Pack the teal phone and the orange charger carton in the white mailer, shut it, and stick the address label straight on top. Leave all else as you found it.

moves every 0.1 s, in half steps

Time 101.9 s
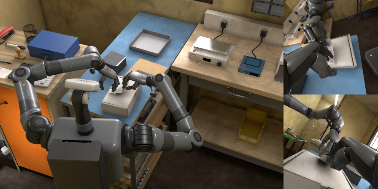C544 R468820596429570511435430528000t518532622i523545623m506545623r487548621e550827507 L447825595480597489403479489040t517482623i526425625m506425624r485425621e355770556

R504500504504492498500 L499492504
R510516501504494498500
R513522498
R513522498
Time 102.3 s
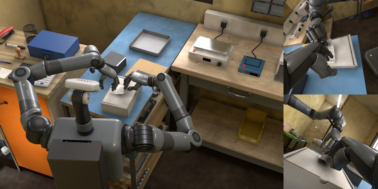C544 R470823596429570510433430524000t518532622i523545623m506545623r487548621e549829508 L447824595480597489403479489040t517482623i526425625m506425624r485425621e355770556

R508516497
hold
hold
hold
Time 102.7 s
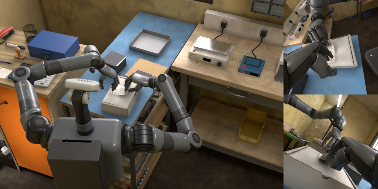C544 R471825596429570510433430524000t518532622i523545623m506545623r487548621e549830507 L447824595480597489403479489040t517482623i526425625m506425624r485425621e355770556

L500510500
L503518500
L503522500
L503520500
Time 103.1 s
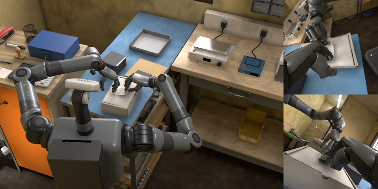C544 R471825596429570510433430524000t518532622i523545623m506545623r487548621e549830507 L447828595480597489403479489040t517482623i526425625m506425624r485425621e356771556

Rt500509497 L500512500
L500504500
hold
hold
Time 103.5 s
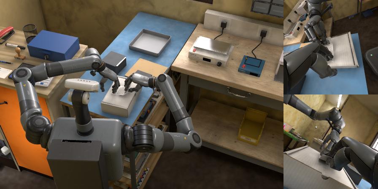C544 R471824595429570510433430524000t518532622i523544623m506545623r487548621e549830507 L448829595480597489403479489040t517482623i526425625m506426624r485425621e356772556

L500506500
L500510500m500499501
Lm500498501
Li500499500
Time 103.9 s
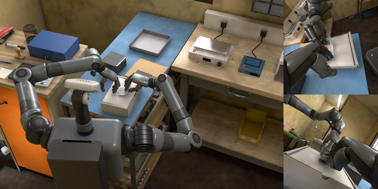C544 R471824595429570510433430524000t518532622i523544623m506545623r487548621e549830507 L448829595481598490403480489039t517482623i526426625m506427624r485425621e356772556

hold
Lm500496502
Rt501507498i500495498m500497499 Li500498500
Rt500502499i500498499m500499499 L497512500
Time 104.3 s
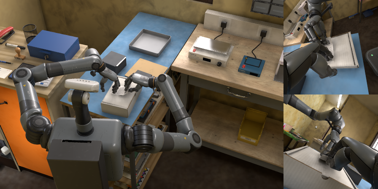C544 R471824595429570510433430524000t518532622i523545623m506545623r487548621e549830507 L448829595481598490403480489039t517482623i526425625m506427624r485425621e356772556

Rt500499500i500501500m500501500r500501500 L497516500m500495502
Rt500499500i500502500m500502500r500502500
Rt500498500i500503500m500502500r500503500
Rt501498500i500503500m500503500r500503500 Lm500494502
